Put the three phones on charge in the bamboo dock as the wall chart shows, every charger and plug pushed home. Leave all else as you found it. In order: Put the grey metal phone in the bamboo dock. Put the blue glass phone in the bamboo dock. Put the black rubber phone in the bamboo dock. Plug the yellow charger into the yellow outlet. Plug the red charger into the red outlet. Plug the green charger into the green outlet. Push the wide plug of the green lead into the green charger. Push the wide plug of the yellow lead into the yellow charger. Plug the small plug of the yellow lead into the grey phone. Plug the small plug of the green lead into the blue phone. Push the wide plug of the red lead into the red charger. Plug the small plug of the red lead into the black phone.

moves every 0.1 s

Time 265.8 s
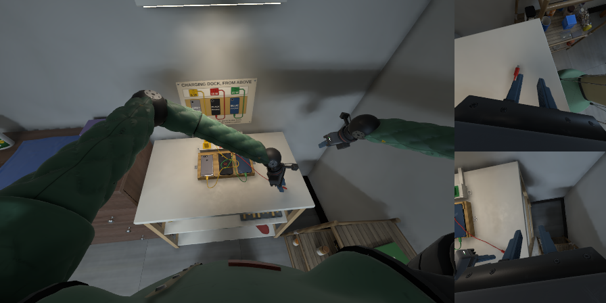C550 R616645383492591541598500518034e691551265 L569686348542589480458500409030e435576360 E494550

R498498499 L498498499
R497498499
hold
hold
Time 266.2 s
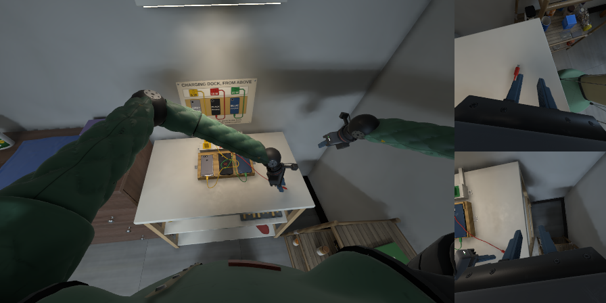C550 R615645383492591541598500518034e691551265 L569686348542589480458500409030e435576360 E494550

hold
hold
hold
hold
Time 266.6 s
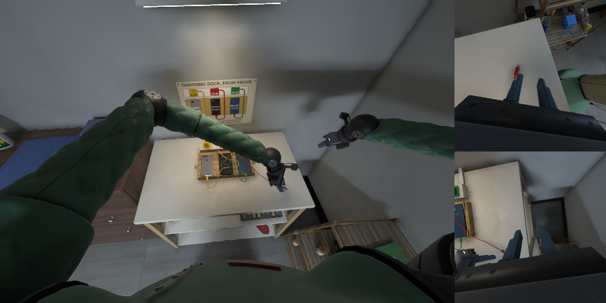C550 R615645383492591541598500518034e691551265 L569686348542589480458500409030e435575360 E494550

hold
hold
hold
hold
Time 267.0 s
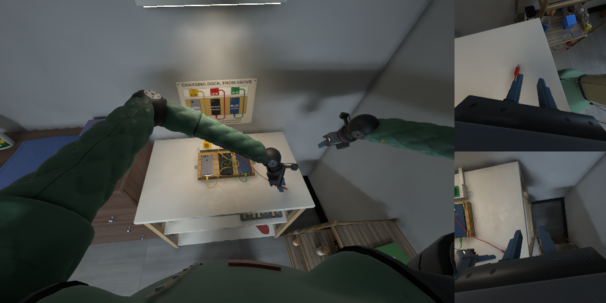C550 R615645383492591541598500518034e691551265 L569686348542589480458500409030e435576360 E494550

hold
hold
hold
hold
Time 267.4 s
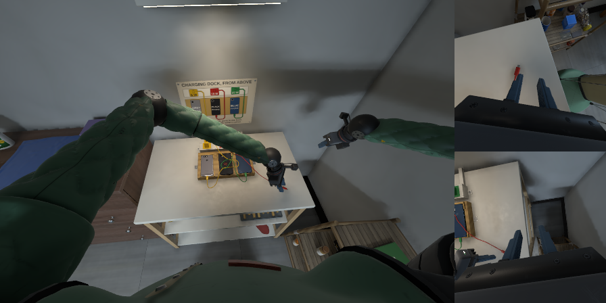C550 R615645383492591541598500518034e691551265 L569686348542589480458500409030e435576360 E494550

hold
hold
hold
hold
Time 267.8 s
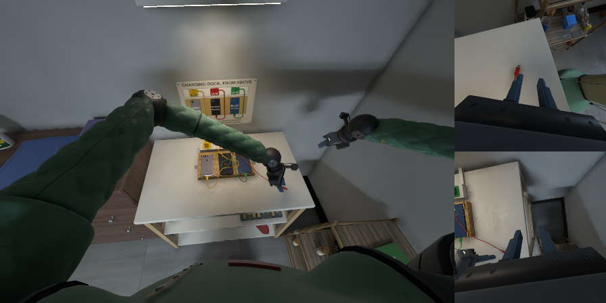C550 R615645383492591541598500518034e691551265 L569686348542589480458500409030e435576360 E494550

hold
hold
hold
hold
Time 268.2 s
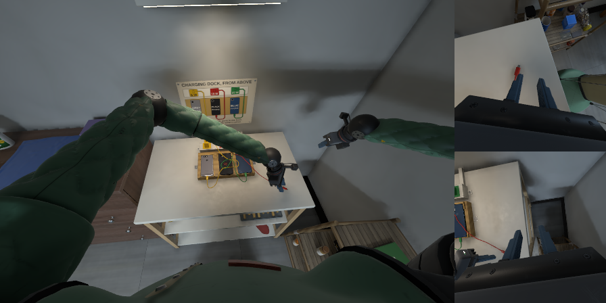C550 R615645383492591541598500518034e691551265 L569686348542589480458500409030e435576360 E494550

hold
hold
hold
L502502501500501498492
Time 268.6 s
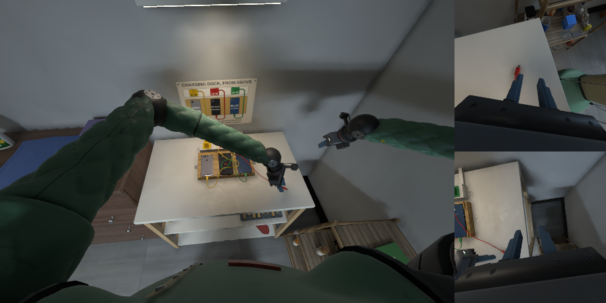C550 R615645383492591541598500518034e691551265 L569686348542589480458500409030e435576360 E494550

L505505504499502496500
L509511507497503494500
L513515511496504493500
L513517510497504493500
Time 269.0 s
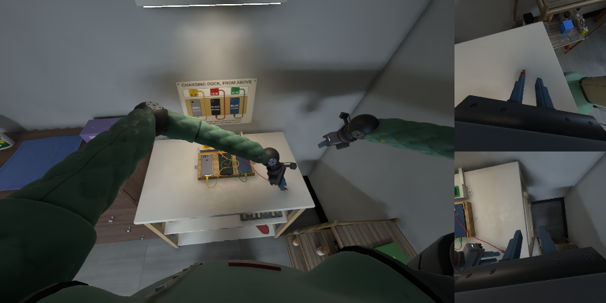C550 R615645383492591541598500518034e691551265 L573691352548584474454499411022e434587357 E494550

L509515508498503494500
L504512504499502496500
L501507500
hold
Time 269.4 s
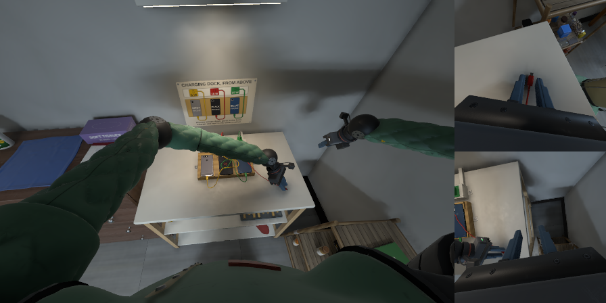C550 R615645383492591541598500518034e691551265 L576696354551581471451500413022e434597354 E494550

L499500499
hold
L499499499500500500478
L499498499
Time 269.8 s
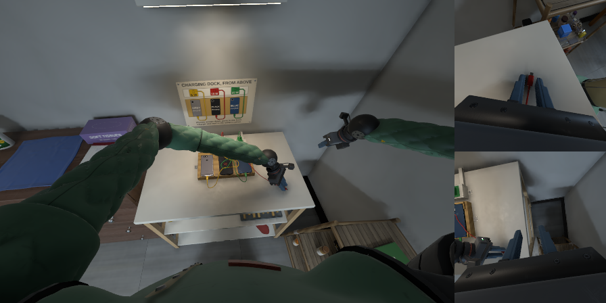C550 R615645383492591541598500518034e691551265 L576697354552581471451500413022e434597354 E494550

hold
hold
hold
hold
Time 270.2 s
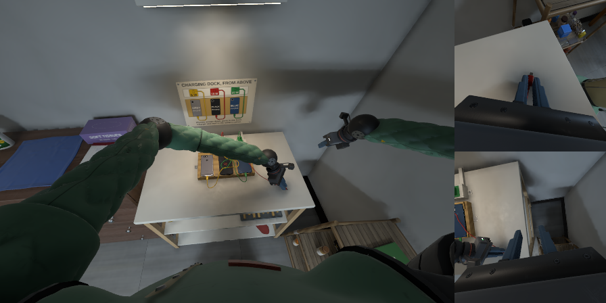C550 R615645383492591541598500518034e691551265 L576697354552581471451500413011e434597354 E494550

L500498499500500500497
hold
L499500499
L499501499501500500509
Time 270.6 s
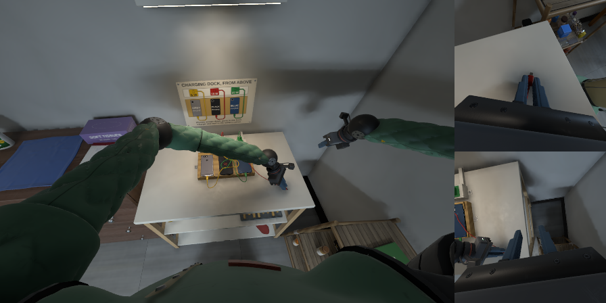C550 R615645383492591541598500518034e691551265 L576697354551581471451500413011e434597354 E494550

L499501499502500503500
L499501499503500505500
L500502499505500508500
L500502499505499509500
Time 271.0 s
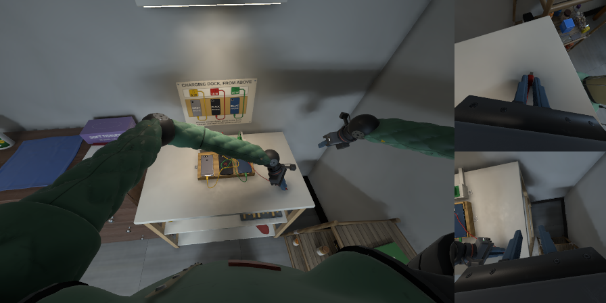C550 R615645383492591541598500518034e691551265 L576698354546585474451500413012e439592356 E494550

L500502499504499506500
hold
hold
L499501499500500500500
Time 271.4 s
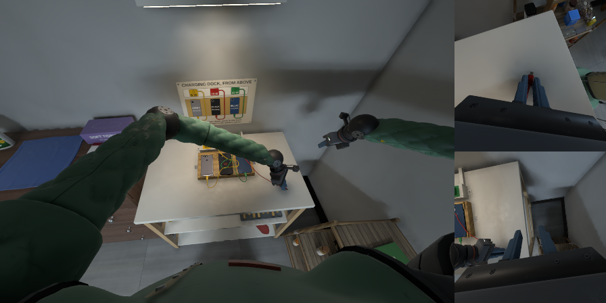C550 R615645383492591541598500518034e691552266 L576698354541588477451500413012e442588357 E494550

hold
hold
L500501498501500500490
hold
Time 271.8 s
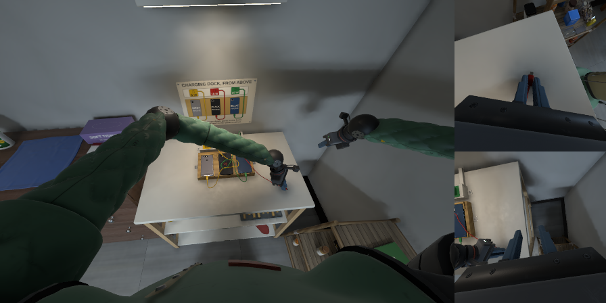C550 R615645383492591541598500518034e691552266 L576698354541588477451500413012e443588357 E494550

L500500498500500500500
hold
hold
L498492498
